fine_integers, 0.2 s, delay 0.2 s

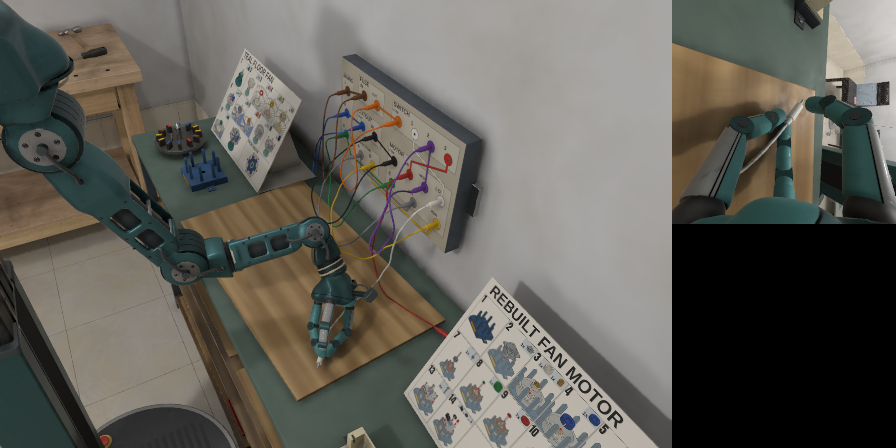R 438 -239 881, -50 -60 -63, -87 32 39, 20, tips 0 -6 153, 32 19 154, -9 5 154. Base. Camera 121 -834 1766, 38 67 -63, 88 -48 2
43820,-23885,88093,14464,-17295,1931,1957,0,-641,15300,3240,1871,15360,-903,521,15352,0,0,0

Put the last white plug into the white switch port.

43819,-23883,88100,14456,-17306,1961,1389,0,-753,15296,2504,1434,15569,-653,369,15175,16,0,3
